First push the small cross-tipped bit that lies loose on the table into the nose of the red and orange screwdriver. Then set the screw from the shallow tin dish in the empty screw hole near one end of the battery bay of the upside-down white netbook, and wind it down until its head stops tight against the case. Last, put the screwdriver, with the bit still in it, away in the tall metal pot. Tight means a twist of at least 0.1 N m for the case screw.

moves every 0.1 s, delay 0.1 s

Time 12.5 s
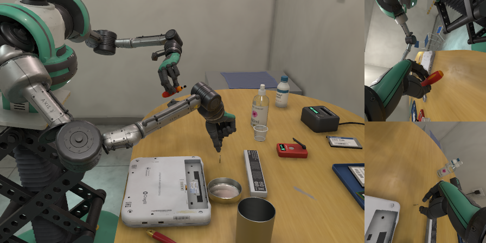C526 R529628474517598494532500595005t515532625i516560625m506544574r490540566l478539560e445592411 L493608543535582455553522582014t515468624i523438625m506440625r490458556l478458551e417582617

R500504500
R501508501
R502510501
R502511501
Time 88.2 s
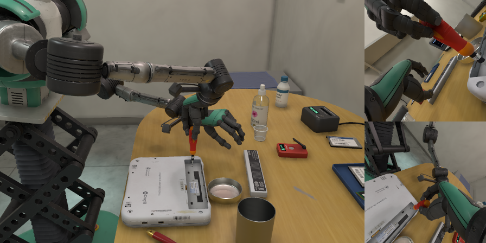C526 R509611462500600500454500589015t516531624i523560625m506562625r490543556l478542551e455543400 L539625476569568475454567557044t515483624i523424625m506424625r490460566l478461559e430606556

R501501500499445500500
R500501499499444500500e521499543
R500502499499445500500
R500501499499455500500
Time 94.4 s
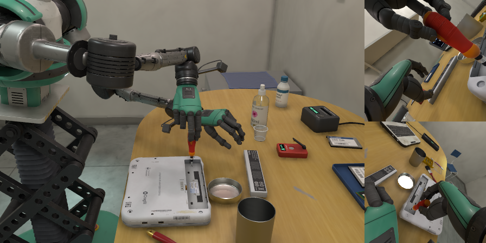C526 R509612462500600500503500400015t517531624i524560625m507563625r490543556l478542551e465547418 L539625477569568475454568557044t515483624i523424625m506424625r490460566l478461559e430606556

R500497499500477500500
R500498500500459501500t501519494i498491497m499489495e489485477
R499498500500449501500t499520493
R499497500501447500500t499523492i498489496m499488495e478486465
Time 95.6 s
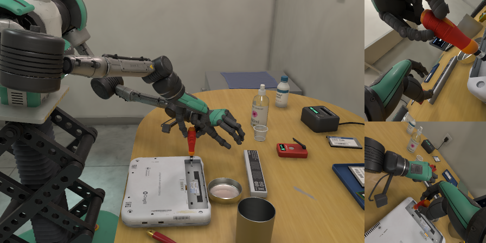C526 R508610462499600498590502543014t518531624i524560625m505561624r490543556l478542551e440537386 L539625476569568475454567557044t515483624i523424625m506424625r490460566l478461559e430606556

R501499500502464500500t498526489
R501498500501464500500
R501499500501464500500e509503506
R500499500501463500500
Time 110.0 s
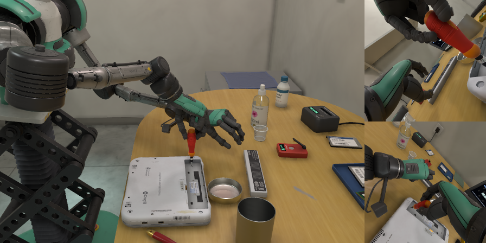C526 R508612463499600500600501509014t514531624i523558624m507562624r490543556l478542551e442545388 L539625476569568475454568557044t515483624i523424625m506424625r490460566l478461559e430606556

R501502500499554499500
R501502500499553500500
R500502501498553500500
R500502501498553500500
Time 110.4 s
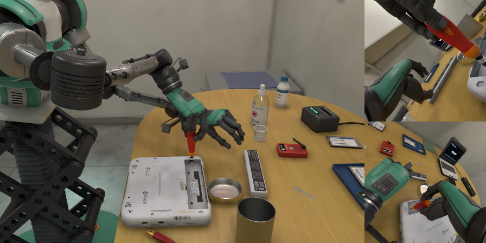C526 R509612463500600501577501436014t514531624i523558624m507563624r490543556l478542551e455550401 L539625476569568475454568557044t515483624i523424625m506424625r490460566l478461559e430606556

R500502501499553500500
R500503500499552500500t506528489i499493498
R500502500499536500500
R500502500499516500500
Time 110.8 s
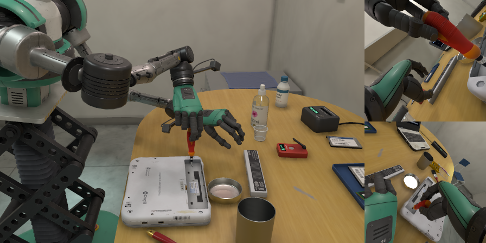C526 R509612463500600501512501401014t514531624i523558624m507563624r490543556l478542551e463554416 L539625476569568475454567557044t515483624i523424625m506424625r490460566l478461559e430606556

hold
hold
R500500500500492501500e500492497
R500501500500486501500e499486494
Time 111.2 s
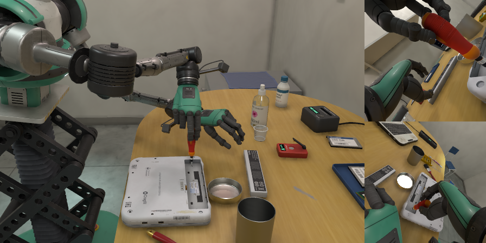C526 R509612463500600500498500400014t515531624i524558625m507563625r490543556l478542551e465551419 L539625476569568475454568557044t515483624i523424625m506424625r490460566l478461559e430606556

R499500499500489501500e499486495
R499497499500492501500
R500497500500476500500t504527489i498491497e495488488
R500498500501456500500t502524491i498492497m499485493
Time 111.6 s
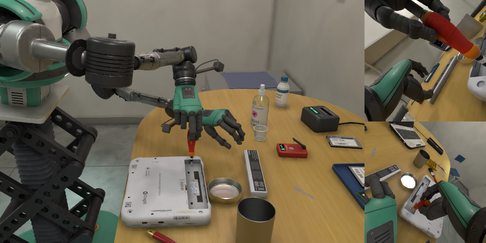C526 R509612463499600500514500401014t518531624i524559625m507562625r490543556l478542551e465546417 L539625476569568475454568557044t515483624i523424625m506424625r490460566l478461559e430606556

R498498499501446500500t500520493i498494498m499487494e480485464
R498498499501444500500t499523491i498492497m499486493
R499498500501443501500t499526490i498491497m499485493e469490459
R499498500501443501500t499527489i498490496m499484492
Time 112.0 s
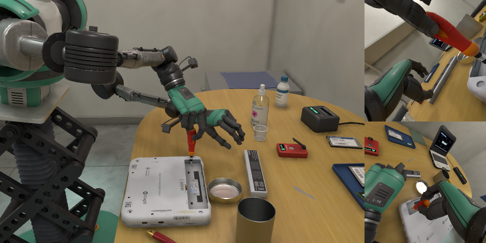C526 R509611463499600500576500435014t519531624i524560625m507562624r490543556l478542551e457541403 L539625476569568475454568557044t515483624i523424625m506424625r490460566l478461559e430606556

R499498500501443500500
R499499500501444500500e466498470
R500499500502450500500
R500499500502456500500
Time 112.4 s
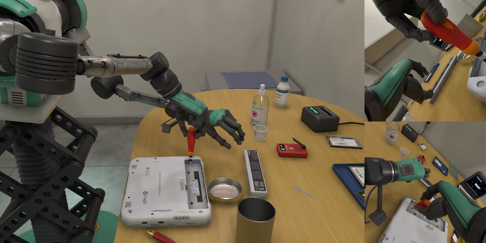C526 R508611463499600498599502514014t519532624i524560625m507562624r490543556l478542551e443539389 L539625476569568475454568557044t515483624i523424625m506424625r490460566l478461559e430606556

R500499499502460500500
R500499499502462501500t498526489
R501499500501464500500e503498502
R501499500501464500500
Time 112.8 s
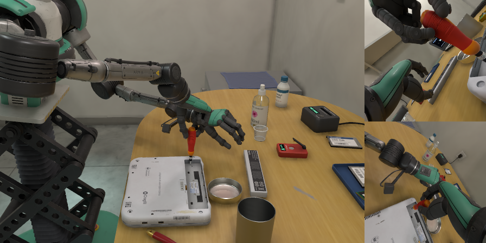C526 R508611463499600499578501563014t519531624i524560625m507562624r490543556l478542551e438538385 L539625476569568475454567557044t515483624i523424625m506424625r490460566l478461559e430606556

R501498500501462500500e512505508
R500499500502460500500
R500499501502457500500
R500499500501451500500t498526489i498491497e526509523
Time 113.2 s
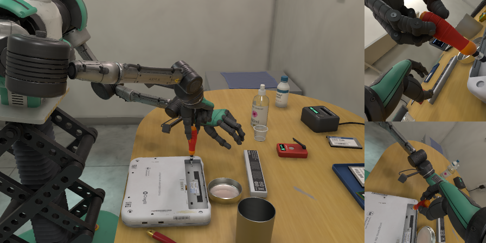C526 R508610462499600499534501594014t518531624i524559625m507562625r490543556l478542551e442540388 L539625476569568475454567557044t515483624i523424625m506424625r490460566l478461559e430607556

R500499500501446500500
R500499500501443500500e535506539
R500501500500442500500
R501500499500442500500e530502546
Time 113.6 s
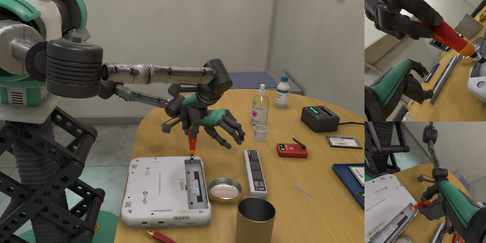C526 R508611462500600500453499588014t517531624i523559625m507562625r490543556l478542551e455544400 L539625476569568475454567557044t515483624i523424625m506424625r490460566l478461559e430606556

R500500499500443500500t498526489
R500500499499443500500e520497542
R500500499499447500500
R500500499499463500500
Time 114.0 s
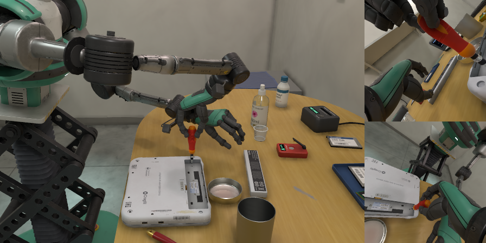C526 R508611462499600502406499534014t516531624i523559625m507562625r490543556l478542551e465545418 L539625476569568475454567557044t515483624i523424625m506424625r490460566l478461559e430606556

R500501499498480500500
R500501499498492499500
R500501499499497499500t498518494i500497499m499487494
hold
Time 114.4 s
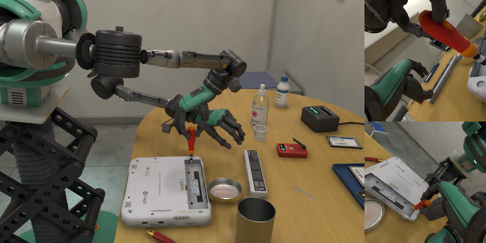C526 R508611462499600500401499487014t515531624i523559625m507563625r490543556l478542551e467544424 L539625476569568475454567557044t515483624i523424625m506424625r490460566l478461559e430606556

hold
Rt500518494
hold
R500500500
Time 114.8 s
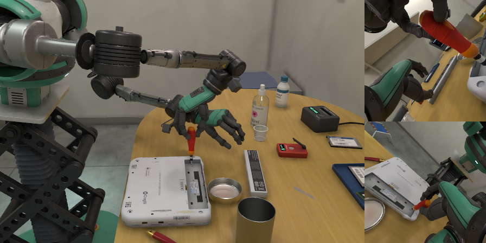C526 R508611462499600500401499486015t514531624i524559625m506563625r490543556l478542551e467544424 L539625476569568475454567557044t515483624i523424625m506424625r490460566l478461559e430606556

hold
R501501500
R501502500
R500503500500505500500
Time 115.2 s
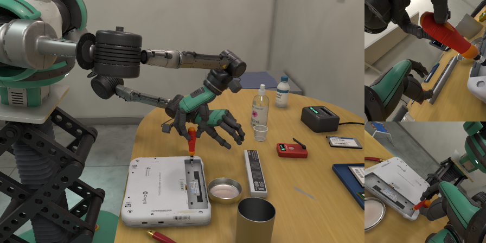C526 R508612462499600500401499486015t514531624i524559625m506563625r490543556l478542551e467545424 L539625476569568475454567557044t515483624i523424625m506424625r490460566l478461559e430606556

R499502500500524500500
R499502500500542499500t501521493i499495499m499485493
R499502500500551500500t502524491i498494498m499484492
R498502500500553500500t502527490i498492498m499482492
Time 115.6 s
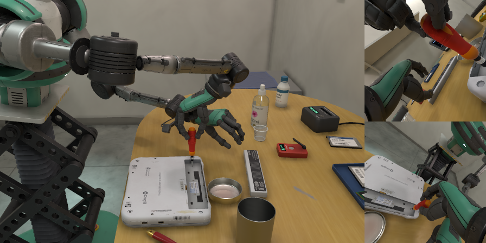C526 R508612462500600500404500527014t514531624i524558625m506563625r490543556l478542551e466546420 L539625477569568475454568557044t515483624i523424625m506424625r490460566l478461559e430606556

R498503500499553500500
R499502500500553500500
R499502500500553500500
R499503500500554500500
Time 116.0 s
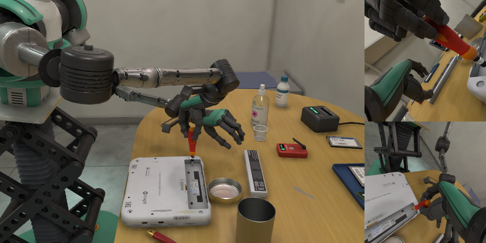C526 R508612462500600499450501587014t514531624i524558625m505563625r490543556l478542551e456548403 L539625477569568475454568557044t515483624i523424625m506424625r490460566l478461559e430606556

R499502500500554499500
R499502500500553499500
R499502500499553500500
R500503500499553500500
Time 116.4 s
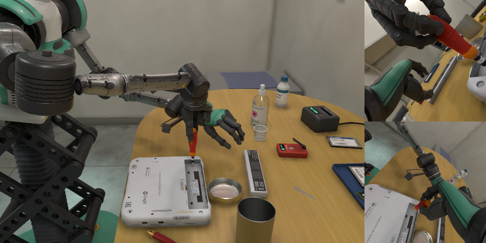C526 R508612462500600499525501597014t514531624i524558625m505563625r490543556l478542551e443547389 L539625476569568475454568557044t515483624i523424625m506424625r490460566l478461559e430606556

R500503499499552498500
R500502500499552498500
R500502501500555500500
R501502501501556500500
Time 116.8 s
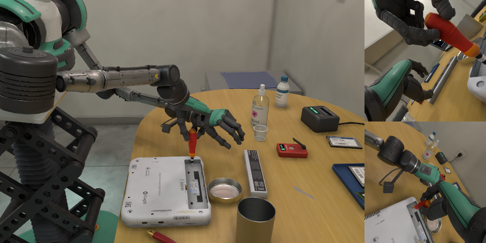C526 R508612462500600498579502562014t514531624i524558625m505563624r490543556l478542551e437545384 L539625476569568475454568557044t515483624i523424625m506424625r490460566l478461559e430606556

R502502500500555499500
R501502500499553499500t503527490i498493497
R501502500499553499500
R501502500499553500500
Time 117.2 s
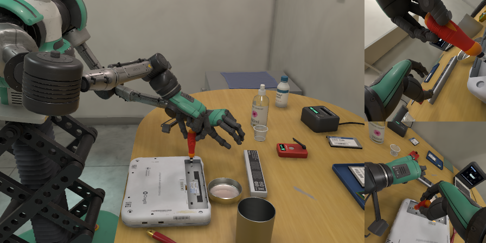C526 R508612462499600500597501478014t514531624i523558625m505563624r490543556l478542551e445548390 L539625476569568475454568557044t515483624i523424625m506424625r490460566l478461559e430606556

R501502500499553500500
R501502501498553500500
R500502501498553500500
R500503501499553500500
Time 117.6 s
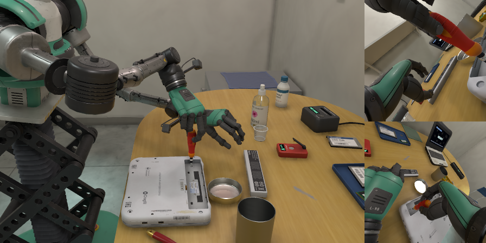C526 R509612462500600500554500416014t515532624i523559625m505563624r490543556l478542551e457554405 L539625476569568475454567557044t515483624i523424625m506424625r490460566l478461559e430606556

R500502500499551500500
R500502500499534501500
hold
R499502500500503500500
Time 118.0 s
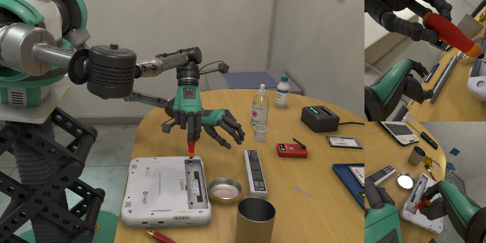C526 R509613463499600500498500400014t515531624i523559625m505563624r490543556l478542551e465552418 L539625477569568475454568557044t515483624i523424625m506424625r490460566l478461559e430606556

hold
R500502500
R500500500
hold
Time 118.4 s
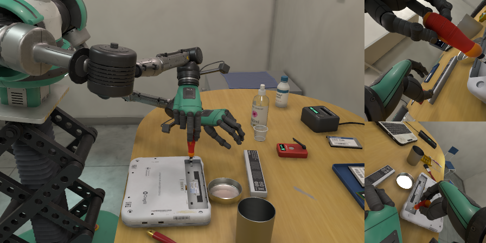C526 R509612462500600499497499400014t515531624i523559625m505563624r490543556l478542551e465551419 L539625476569568475454568557044t515483624i523424625m506424625r490460566l478461559e430606556

R500501500
R500499500t501524491m500484493
R500497501500497500500t502526489i499491497m500483492e501492500
R500496501500479500500t501524491i499492498m500484493e499473492
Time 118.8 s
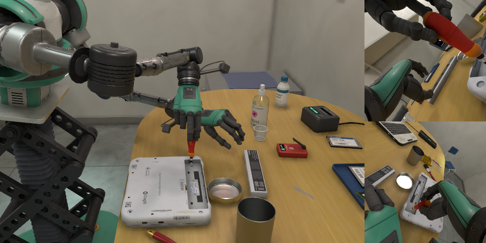C526 R509612462500600500498500400014t515532624i523559625m505563625r490543556l478542551e465551419 L539625476569568475454568557044t515483624i523424625m506424625r490460566l478461559e430606556

R499497499501459501500t500518493i499495498m501487494e493464480
R498497498501448501500t500519493m501486494
R498498499501446501500t501522492i499493497m500485493
R499498500501446500500t501526490i498492497m499484492
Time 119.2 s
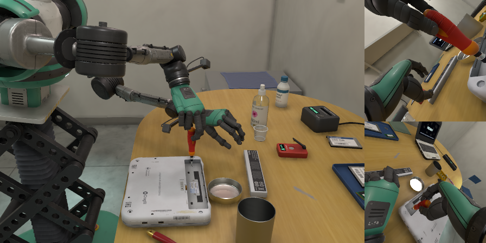C526 R509611463499600500555500417015t515531624i523559625m507563625r490543556l478542551e462540411 L539625477569568475454568557044t515483624i523424625m506424625r490460566l478461559e430607556

R499498500501445500500t502527489i498491497m499483492
R499497500501445500500e465495461
R499498500501445500500
R500498501501447500500
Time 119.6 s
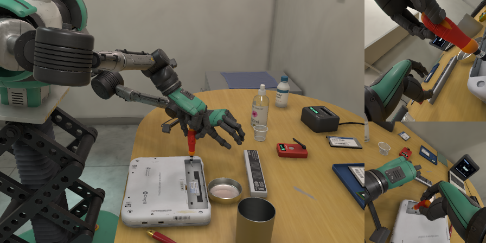C526 R509610463499600499598501482014t515531624i523559625m507563625r490543556l478542551e450538395 L539625476569568475454568557044t515483624i523424625m506424625r490460566l478461559e430606556

R500500500501449501500e474499479
R500500499502454501500
R501499499502460500500
R501499500502464500500
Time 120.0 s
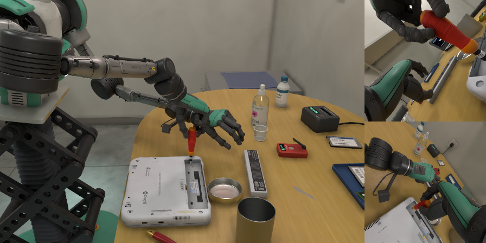C526 R508610462499600499586502552014t515531624i523559625m507563625r490543556l478542551e439537386 L539625476569568475453567557044t515483624i523424625m506424625r490460566l478461559e430606556

R501499500501465500500
R501499500501465500500e506500504
R501499500501464500500
R500499500501460500500
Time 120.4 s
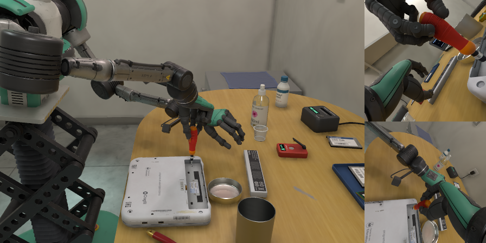C526 R509610462500600499549501587014t515531624i523559625m507563625r490543556l478542551e439537386 L539625476569568475454567557044t515483624i523424625m506424625r490460566l478461559e430606556

R499500500501453501500e522511517
R500499500501448501500
R501498501502446500500
R500499501501445500500e533507537
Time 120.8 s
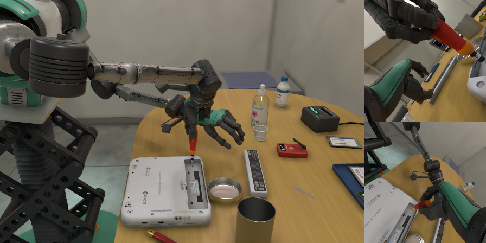C526 R509610462499600499492501600014t515531624i523559625m507563625r490543556l478542551e448542393 L539625476569568475454567557044t515483624i523424625m506424625r490460566l478461559e430606556

R500500500500444500500
R500501499500444500500e530501545
R500501499500445500500
R500500499499445500500
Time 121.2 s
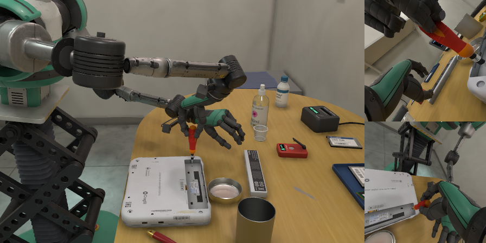C526 R508611462500600501416499555014t515531624i523559625m507563625r490543556l478542551e461544409 L539625476569568475453567557044t515483624i523424625m506424625r490460566l478461559e430606556

R499501499499445500500e516497537
R500500499499455500500
R501499499499476500500
hold
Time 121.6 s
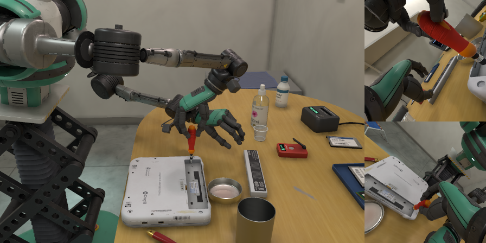C526 R508611462499600501400499493014t515531624i523559625m507563625r490543556l478542551e467543423 L539625477569568475454568557044t515483624i523424625m506424625r490460566l478461559e430606556

R500500499t501520493i499495498m498486494
Rt501518494i499496499
R500500500
R501501500m500487494
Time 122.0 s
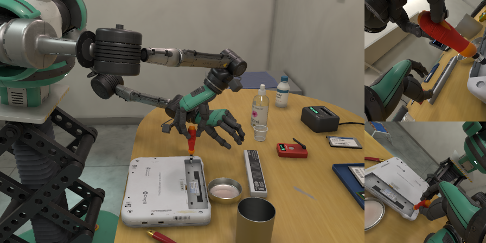C526 R508611462499600500401499487014t516531624i524559625m505563625r490543556l478542551e468543425 L539625476569568475454567557044t515483624i523424625m506424625r490460566l478461559e430606556

R501502500
hold
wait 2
R499500499
R499500498
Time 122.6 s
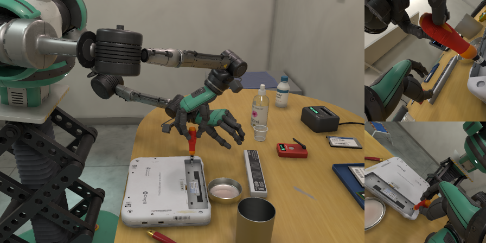C526 R509612462499600500401499487014t516531624i523559625m505563625r490543556l478542551e468544425 L539625476569568475454567557044t515483624i523424625m506424625r490460566l478461559e430606556

hold
hold
Rt499518494i499494498m500487495
hold
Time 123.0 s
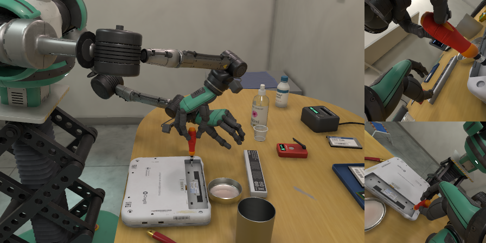C526 R508612462499600500401499487014t516531624i523559625m505563625r490543556l478542551e467544425 L539625476569568475454567557044t515483624i523424625m506424625r490460566l478461559e430606556

hold
R500500500
R500501500
R499502501
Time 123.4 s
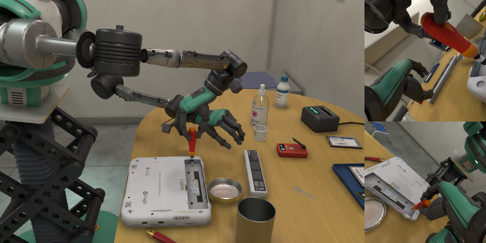C526 R509612462499600500401499487014t516531624i524559625m505563625r490543556l478542551e467544425 L539625476569568475454567557044t515483624i523424625m506424625r490460566l478461559e430606556

R499502501500503500500
R499502500499521499500
R499503500499540499500
R499502500500550500500t499521493i499494498m500486494
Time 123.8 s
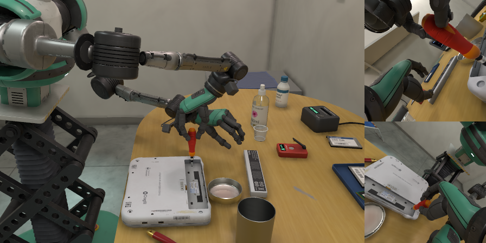C526 R508612462500600499400500507014t515531624i524559625m505563625r490543556l478542551e467545423 L539625477569568475454568557044t515483624i523424625m506424625r490460566l478461559e430606556

R499502500500553500500t500525491i498492497m500484493
R499502500500553500500t501526490i498491497m500483492
R499502500500553500500
R499502500500553500500i499492497
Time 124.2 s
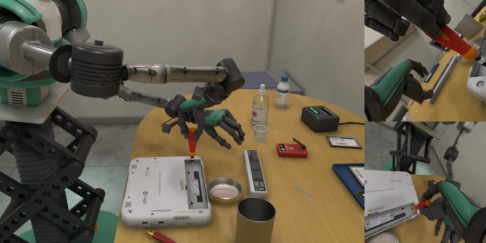C526 R508612462500600499433500574014t514531624i523558625m506563625r490543556l478542551e460548408 L539625476569568475454568557044t515483624i523424625m506424625r490460566l478461559e430606556

R498503500500553500500
R498503500500553500500
R499503500499553500500
R500503500499553500500
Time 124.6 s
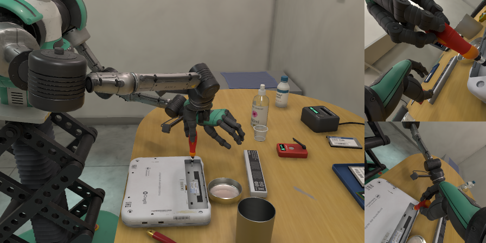C526 R508612462499600499504501600014t514531624i524557625m507563625r490543556l478542551e447547392 L539625476569568475454568557044t515483624i523424625m506424625r490460566l478461559e430606556

R500503500499553499500t504527489
R499503499498551498500
R499503499498550498500
R500503501500554499500
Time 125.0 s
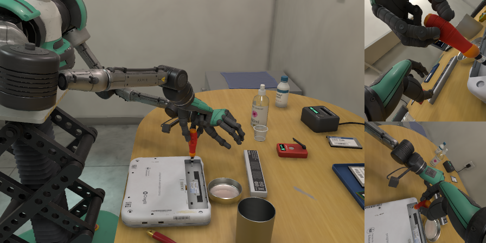C526 R508612462500600498564502576014t514531624i524557624m507563625r490543556l478542551e438544385 L539625476569568475454568557044t515483624i523424625m506424625r490460566l478461559e430606556

R501503501501556500500
R502502500500555500500
R502502500499554499500
R502502500499554499500
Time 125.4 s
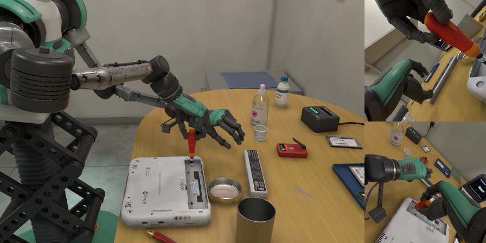C526 R509612462499600500600501499014t515531624i524558625m507563625r490543556l478542551e442546388 L539625476569568475454568557044t515483624i523424625m506424625r490460566l478461559e430606556

R501502500499553499500
R501502500498553500500
R501502500498553500500
R501502501498553500500
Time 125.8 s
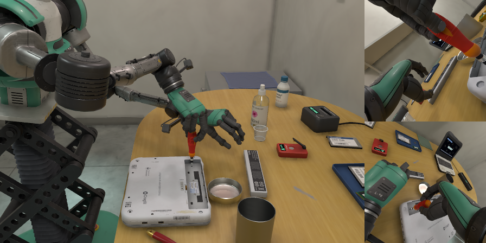C526 R509612462500600501571501429014t515531624i524558625m507563625r490543556l478542551e455551401 L539625476569568475454568557044t515483624i523424625m506424625r490460566l478461559e430606556

R500502501499553500500
R500502500499551501500
R500502500499535501500
R500502500499515500500t504527489
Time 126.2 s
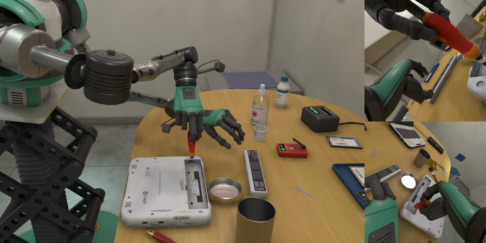C526 R509613463500600500505500400014t515531624i524558625m507563625r490543556l478542551e463554416 L539625476569568475454568557044t515483624i523424625m506424625r490460566l478461559e430606556

hold
hold
R500500500500494500500e500493498
R500500500500488500500e500486495
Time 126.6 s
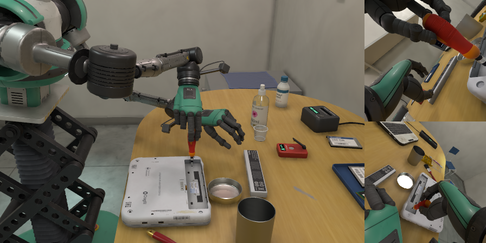C526 R509613463500600500499500400014t516531624i524558625m507563624r490543556l478542551e465552419 L539625476569568475454568557044t515483624i523424625m506424625r490460566l478461559e430606556

R500500500500484501500e499482493
R499500499500483501500t501519493i498495498m499487494e498482493
R499499499500483500500t500518494m499487495
R500499500500486500500
